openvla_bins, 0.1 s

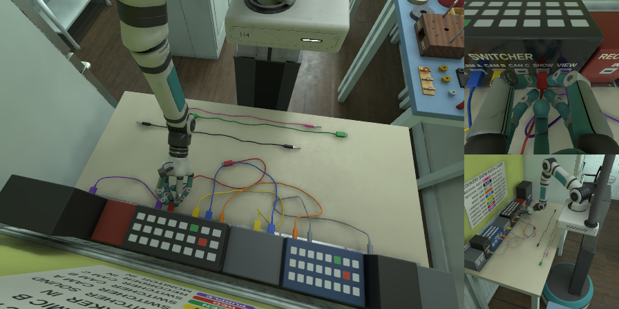R -192 148 694, -14 97 20, -43 -24 87, 24, tips 0 -28 146, 27 -9 147, 7 10 147, 12 -17 93, -12 -4 147. Base. Camera 735, -7 -41 -91

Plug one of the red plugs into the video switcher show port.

128 128 128 128 128 128 14 128 128 128 128 128 128 126 124 124 128 128 128 133 130 124 128 128 128
